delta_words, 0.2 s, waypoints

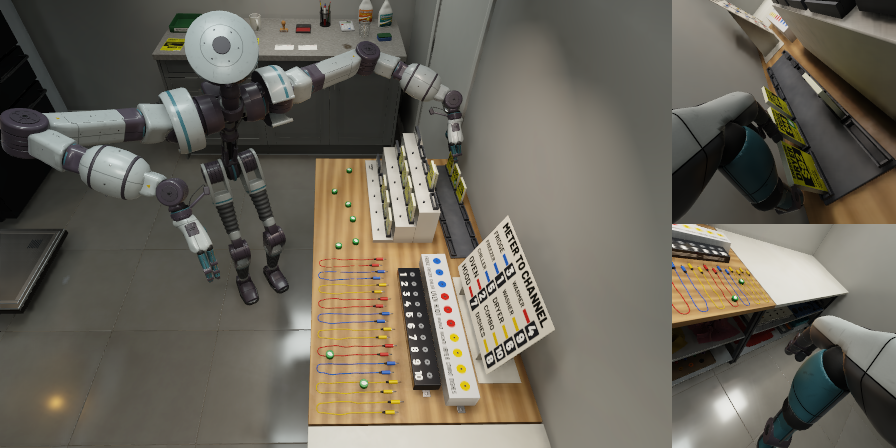R -408 1096 853, 0 100 0, 50 0 -86, 119, tips 21 -14 152, 30 130 154, 6 130 155. L 580 1232 1608, 21 98 -1, -4 2 100, 50, tips 22 -10 153, 21 -106 155, 9 -54 93. Base. Camera 2194, 1 73 68, 100 -1 0

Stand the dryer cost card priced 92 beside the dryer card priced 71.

R right 0 L left 1 close 3t500497500i500504500m500500500 B500500500
